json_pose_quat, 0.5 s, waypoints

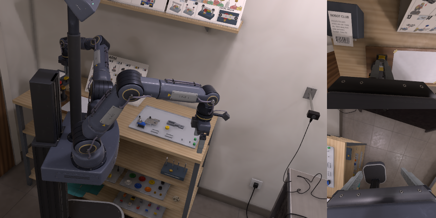R 528 -188 359, 0 0 -100, 0 -100 0, 110. L -246 688 165, 0 0 -100, 93 -38 0, 11. Base. Camera 272 -1218 1136, 7 85 -52, 99 -1 13
{"right": {"position": [0.528, -0.188, 0.359], "rotation": [0.001, 1.000, -0.001, 0.000], "gripper": 0.110}, "left": {"position": [-0.246, 0.688, 0.165], "rotation": [0.000, -0.830, -0.557, 0.001], "gripper": 0.011}, "base": [0.000, 0.000, 0.000]}

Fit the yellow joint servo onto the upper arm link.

{"right": {"position": [0.528, -0.188, 0.360], "rotation": [0.000, 1.000, -0.001, 0.000]}, "left": {"position": [-0.246, 0.689, 0.171], "rotation": [0.000, -0.830, -0.558, 0.002], "gripper": 0.026}, "base": [0.000, 0.000, -0.001]}
